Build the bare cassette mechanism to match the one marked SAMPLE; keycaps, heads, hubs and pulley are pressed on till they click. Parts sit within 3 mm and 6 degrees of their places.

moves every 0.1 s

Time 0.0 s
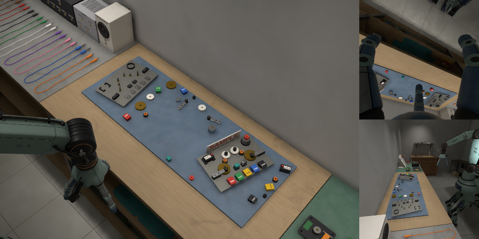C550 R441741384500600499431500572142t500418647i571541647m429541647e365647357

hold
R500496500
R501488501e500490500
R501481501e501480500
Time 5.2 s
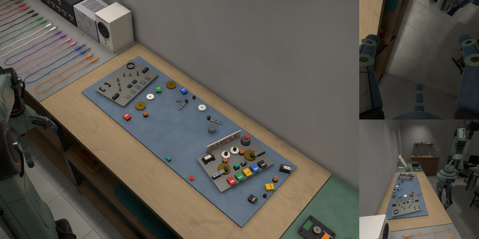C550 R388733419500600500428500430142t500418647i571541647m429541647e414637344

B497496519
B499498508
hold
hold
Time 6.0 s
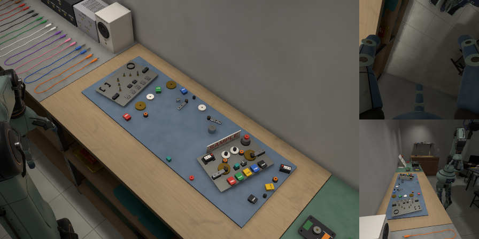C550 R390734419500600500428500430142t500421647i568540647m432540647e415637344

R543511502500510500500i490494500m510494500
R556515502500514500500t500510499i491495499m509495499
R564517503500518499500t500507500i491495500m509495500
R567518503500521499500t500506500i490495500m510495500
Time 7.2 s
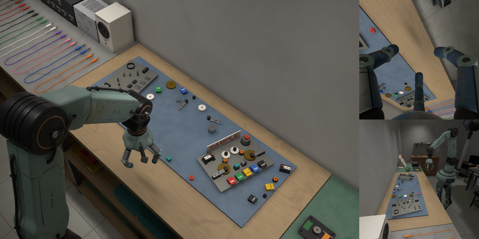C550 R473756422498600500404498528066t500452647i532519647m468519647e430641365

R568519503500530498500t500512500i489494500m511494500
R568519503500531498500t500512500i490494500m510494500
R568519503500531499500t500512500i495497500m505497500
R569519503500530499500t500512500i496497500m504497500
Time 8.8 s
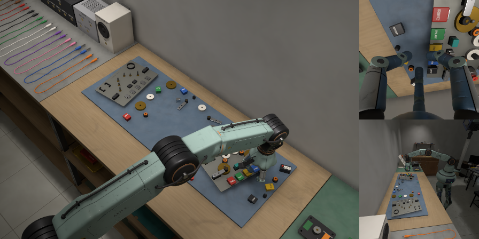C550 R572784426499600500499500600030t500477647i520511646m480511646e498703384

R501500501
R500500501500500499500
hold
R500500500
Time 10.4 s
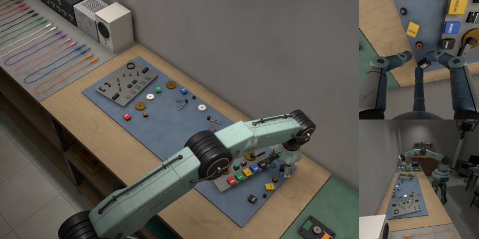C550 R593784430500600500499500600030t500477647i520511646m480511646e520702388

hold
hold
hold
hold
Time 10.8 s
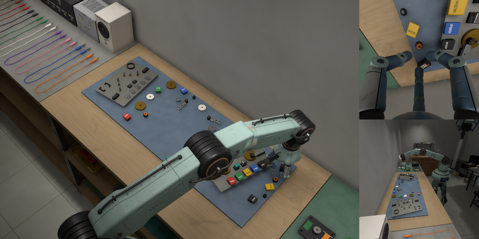C550 R593784430500600500499500600030t500477647i520511646m480511646e519702388

hold
hold
hold
R500508500
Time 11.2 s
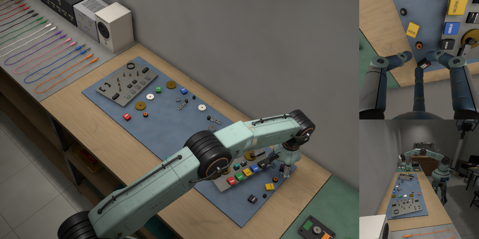C550 R593784430500600500499500600030t500477647i520511646m480511646e520702388

R500516500500499500500
R499523500
R499524500500499500500
R500519500500499500500
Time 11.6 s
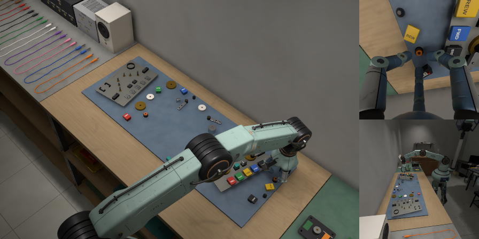C550 R593794430500600500497500600030t500477647i520511646m480511646e520706388

R500512500500499500500
R500506500
hold
hold
hold
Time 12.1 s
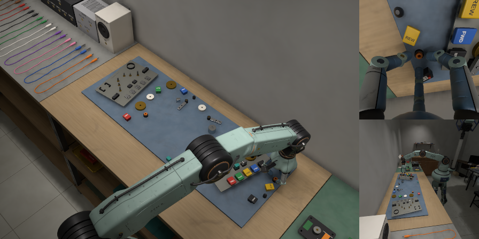C550 R593796430500600500497500600030t500477647i520511646m480511646e521708389

R500500500500499500500
R500502500500498500500
R500504500500497500500
R500505500500497500500
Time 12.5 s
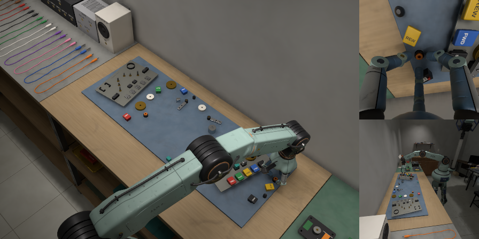C550 R593797430500600500493500600030t500477647i520511646m480511646e521709389

R500505500500498500500
R500506500
R500506500
R500506500
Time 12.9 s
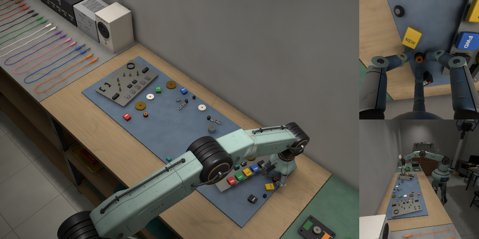C550 R593799430500600500492500600030t500477647i520511646m480511646e521710389

R500506500
R500506500
R500505500
R500504500
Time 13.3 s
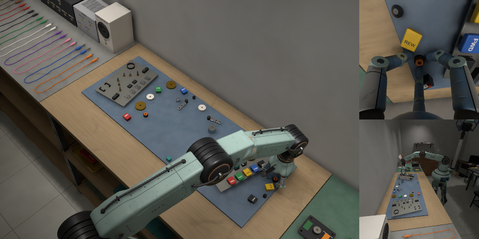C550 R593802430500600500492500600030t500477647i520511646m480511646e522711389

R500503500
R500500500
Rt500499500
hold
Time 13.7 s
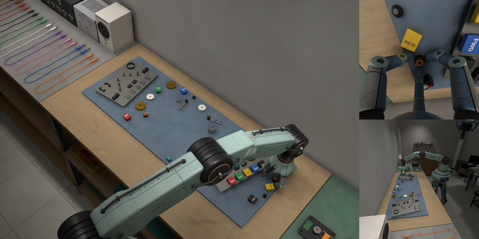C550 R593802430500600500492500600031t500476647i520511646m480511646e522711389

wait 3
Rt500505500i497498500m503498500
hold
Rt500505500i496498500m504498500
Rt500505500i496498500m504498500
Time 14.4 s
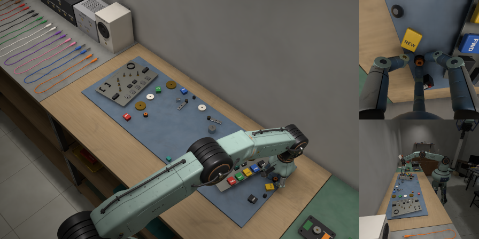C550 R593802430500600500492500600022t500481647i517510646m483510646e522711389

Rt500505500i496498500m504498500
Rt500505500i496498500m504498500
Rt500501499i499499499m501499499
Rt500504497i495497497m505497497
Rt500506496i492495495m508495495
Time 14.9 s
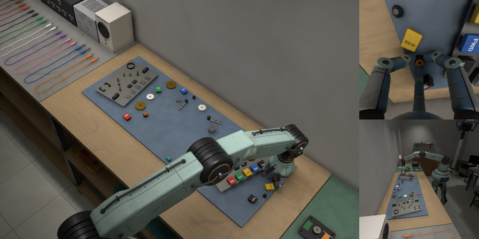C550 R593802430500600500492500600019t500484647i515509647m485509647e522711389

hold
R500496500t500506498
R500489501i493496497m507496497
R497478502
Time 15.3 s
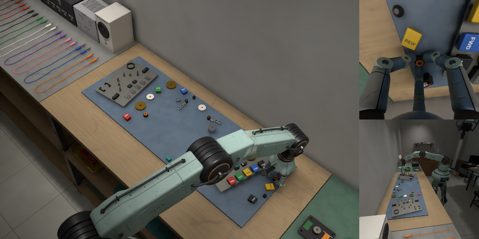C550 R593800430500600500492500600017t500485646i515508646m486508646e521710389

R492464505
R480460514500502500500
R463467526499503500500
R451479534499503500500
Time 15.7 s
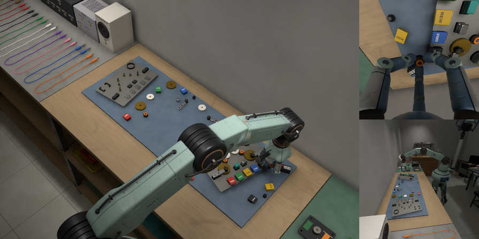C550 R584785436500600500495500600017t500485646i515508646m485509646e514696391

R448490536500504500500
R447497537500505501500
R446500538500505501500
R445500538500504501500
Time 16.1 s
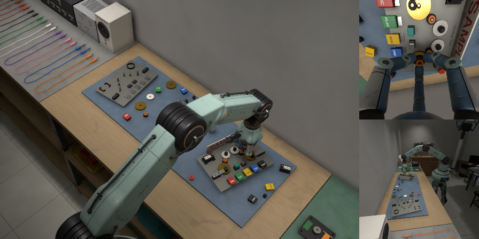C550 R564782450501600500500500600017t500485646i515508646m485509646e501685400

R445500538500505501500
R444500538500505501500
R446500537500505500500
R446501537500505501500
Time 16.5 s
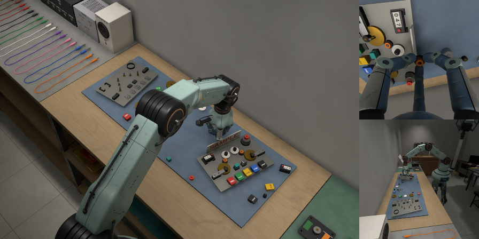C550 R536782468501600499509501600017t500485646i515508646m486509646e488682408

R446500538501505501500
R446500538501505501500
R445500538500505500500
R445501538500505500500
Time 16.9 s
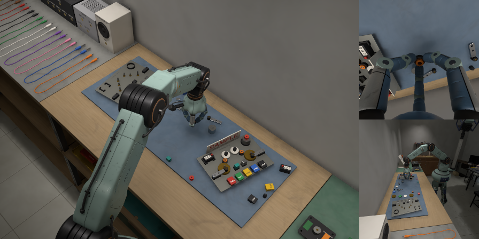C550 R513782485501600499516500599017t500485646i515508646m486509646e476684415

R446501537501504501500
R446501537501504501500
R446500537500504501500
R449502535500503501500i492497497
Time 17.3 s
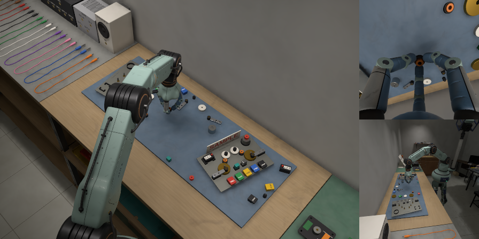C550 R489783501500600499523500597017t500485646i515508646m486509646e465691423

R454504531500502500500
R467508523501502500500
R481513513
R493512506
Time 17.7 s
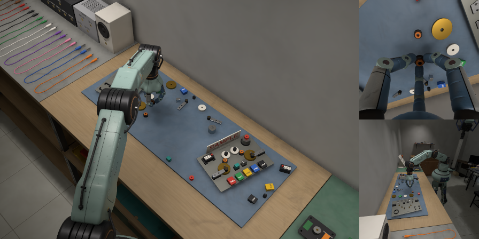C550 R474786511500600500526500597017t500485646i514509646m485509646e458702429

R499506502
hold
hold
B501500500
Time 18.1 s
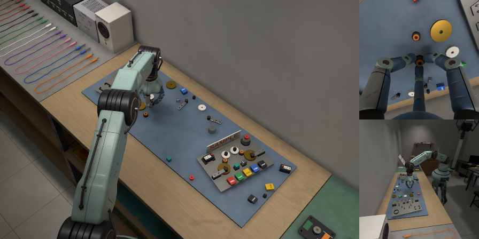C550 R474788512500600500526500597017t500485646i514509646m485509646e458703429

R500500500 B507500500
B519500500
B533500500
B545500501
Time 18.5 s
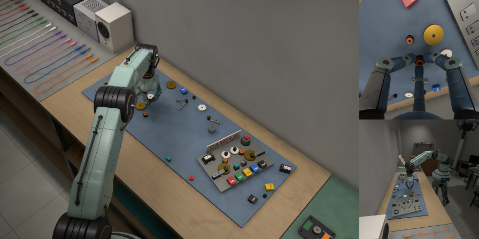C550 R469787517500600501525499597017t500485646i514509646m485509646e453703434

B555500501
B560500501
B562500501
Rt500505498i493495496m508495496 B560500501
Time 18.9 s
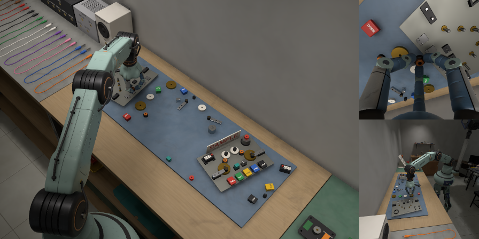C550 R452788532500600500525500597017t500485646i514509646m485509646e434703452

B556500500
B548500500
B537501501
B524501501
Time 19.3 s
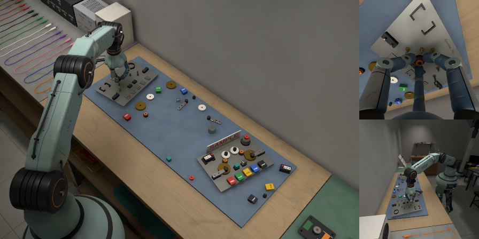C550 R434788550500600500525500597017t500485646i514508646m485508646e419703467

B510500500
hold
hold
hold
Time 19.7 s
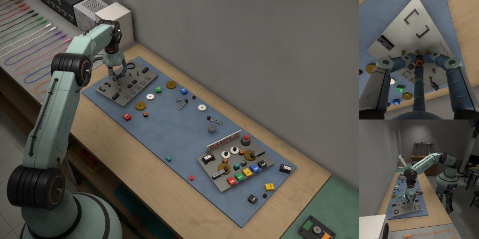C550 R433788551500600500525500597017t500485646i514508646m485508646e417703469

hold
hold
hold
hold
